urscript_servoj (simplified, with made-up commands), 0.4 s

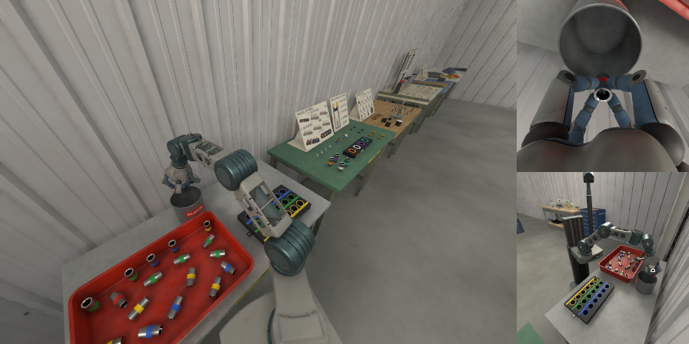R joints 19 -44 42 60 -13 55 -48, 722 247 992, 27 28 -92, 3 96 29, 24, tips 0 -22 156, 22 0 156, 0 21 156, -21 0 156. Torso joints 577. Base. Camera 19 130 1561, 72 -31 -63, -39 -92 0
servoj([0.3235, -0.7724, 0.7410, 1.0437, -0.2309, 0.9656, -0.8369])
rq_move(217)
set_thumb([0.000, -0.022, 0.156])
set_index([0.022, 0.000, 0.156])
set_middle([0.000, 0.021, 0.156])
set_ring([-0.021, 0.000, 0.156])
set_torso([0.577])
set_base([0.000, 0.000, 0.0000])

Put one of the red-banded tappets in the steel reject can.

servoj([0.3356, -0.7979, 0.7384, 1.0710, -0.1956, 0.9362, -0.8511])
rq_move(241)
set_thumb([0.000, -0.011, 0.151])
set_index([0.004, -0.001, 0.147])
set_middle([0.000, 0.004, 0.147])
set_ring([-0.006, -0.001, 0.149])
set_base([0.000, 0.000, -0.0004])
